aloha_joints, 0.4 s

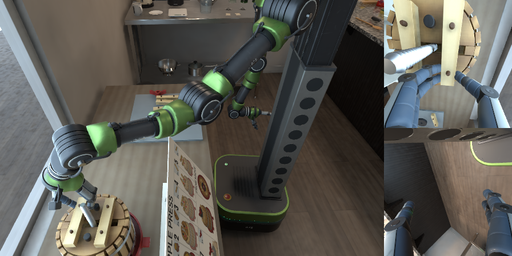R joints -10 -8 28 7 -109 10, -73 -235 588, -75 -13 -64, 65 -7 -75, 126, tips 0 -75 146, 12 74 147, -12 74 147. L joints 41 54 48 21 -72 144, 645 662 1002, -6 -1 -100, 99 10 -6, 20, tips 0 19 145, 12 -18 146, -12 -18 147. Torso joints 647. Base. Camera 310 998 1604, 6 -74 -67, -100 -7 0
[0.710, 0.934, 0.844, 0.368, -1.252, 2.510, 0.16, 0.000, 0.019, 0.145, 0.012, -0.018, 0.146, -0.012, -0.018, 0.147, -0.168, -0.147, 0.489, 0.116, -1.901, 0.178, 1.00, 0.000, -0.075, 0.146, 0.012, 0.074, 0.147, -0.012, 0.074, 0.147, 0.647, 0.000, 0.000, 0.000]

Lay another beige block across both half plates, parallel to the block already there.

[0.710, 0.928, 0.823, 0.371, -1.228, 2.500, 0.04, 0.000, -0.002, 0.136, 0.012, 0.000, 0.139, -0.012, 0.004, 0.138, -0.168, -0.147, 0.489, 0.116, -1.901, 0.178, 1.00, 0.000, -0.075, 0.146, 0.012, 0.074, 0.147, -0.012, 0.074, 0.147, 0.647, 0.000, 0.000, 0.000]
